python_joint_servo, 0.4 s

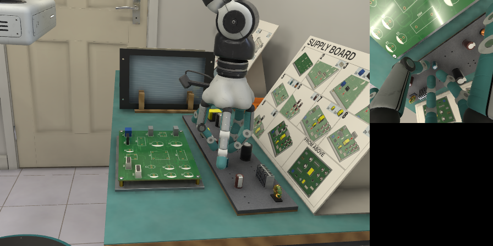R joints 27 48 95 1 37 -29, 574 -257 65, -1 0 -100, 100 3 -1, 18, tips 0 -17 147, 111 -36 130, 10 14 147, -10 14 146, -112 -36 130. Torso joints 746. Base. Camera 366 -926 376, 17 92 -36, 99 -16 7
arm.servo_j([0.474, 0.834, 1.657, 0.009, 0.646, -0.508])
arm.gripper.move(0.018)
arm.move_thumb(0.000, -0.017, 0.147)
arm.move_index(0.111, -0.036, 0.130)
arm.move_middle(0.010, 0.014, 0.147)
arm.move_ring(-0.010, 0.014, 0.146)
arm.move_little(-0.112, -0.036, 0.130)
torso.move(0.746)
base.move(0.000, 0.000, 0.000)

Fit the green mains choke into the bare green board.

arm.servo_j([0.565, 1.007, 1.307, 0.008, 0.813, -0.612])
arm.gripper.move(0.019)
arm.move_index(0.112, -0.036, 0.130)
arm.move_middle(0.010, 0.015, 0.147)
arm.move_ring(-0.010, 0.014, 0.147)
arm.move_little(-0.112, -0.037, 0.130)
